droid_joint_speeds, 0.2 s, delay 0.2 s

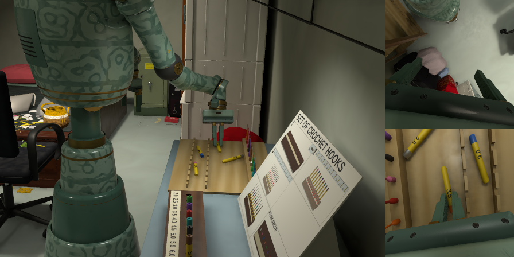R joints 29 -7 -9 45 18 -112 -5, 412 -216 23, -24 -34 -91, -82 57 0, 10. L joints -6 3 -8 109 46 -125 53, 300 211 83, 0 0 -100, 0 100 0, 110. Torso joints 501. Base. Camera -597 -1326 566, 59 74 -31, 78 -62 2

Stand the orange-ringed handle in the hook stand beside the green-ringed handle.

[-0.62, 0.04, 0.18, 1.31, 0.14, -0.67, -0.26, 1.00, 0.00, 0.00, 0.00, 0.01, 0.00, 0.00, 0.00, 0.00, 0.000, 0.000, 0.000, 0.00]
